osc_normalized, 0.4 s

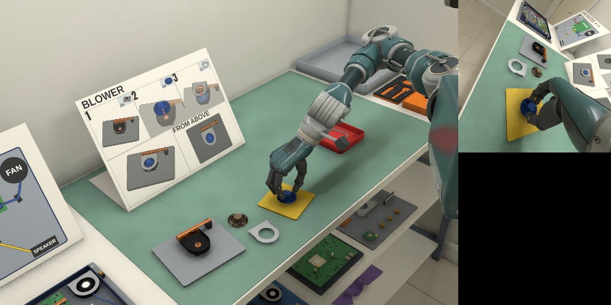R 397 -136 35, 1 0 -100, 85 52 1, 25, tips 15 26 124, 24 66 125, 6 66 125, -10 40 66, -22 39 60. Base. Camera 352 823 832, 16 -80 -58, -99 -16 -5

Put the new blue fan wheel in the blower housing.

[-0.001, 0.000, -0.018, 0.000, 0.000, 0.000, 0.73, 0.001, 0.016, 0.000, -0.002, -0.033, 0.001, 0.000, -0.020, 0.000, 0.000, 0.000, 0.000, 0.000, 0.000, 0.000, 0.000, 0.000, 0.000]
